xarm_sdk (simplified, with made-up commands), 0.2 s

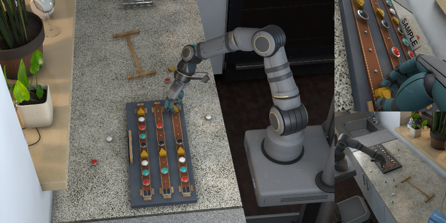R 420 -208 38, 0 0 -100, 76 64 0, 15, tips 11 25 104, 20 52 105, 5 54 105. Base. Camera 512 1194 1481, -3 -69 -72, -100 7 -3
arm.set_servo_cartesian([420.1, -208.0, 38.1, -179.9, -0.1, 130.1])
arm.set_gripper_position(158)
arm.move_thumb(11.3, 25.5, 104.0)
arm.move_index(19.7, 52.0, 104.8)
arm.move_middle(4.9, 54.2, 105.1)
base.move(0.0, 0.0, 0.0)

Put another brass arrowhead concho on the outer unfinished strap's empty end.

arm.set_servo_cartesian([420.0, -208.4, 37.6, -179.8, -0.1, 130.1])
arm.set_gripper_position(157)
arm.move_thumb(12.3, 25.4, 104.0)
arm.move_index(19.6, 53.0, 104.8)
arm.move_middle(4.9, 54.7, 104.6)
